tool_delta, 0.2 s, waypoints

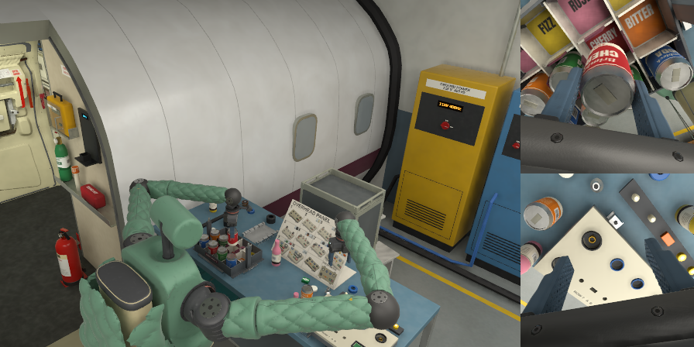R 384 1206 1521, 0 100 0, 97 0 26, 76. L -104 1286 1836, 0 100 0, 0 0 -100, 51. Base. Camera 1447, 1 46 89, 100 -3 0

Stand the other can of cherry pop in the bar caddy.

R501500500500500499500 L500500531500500500492 B500500500
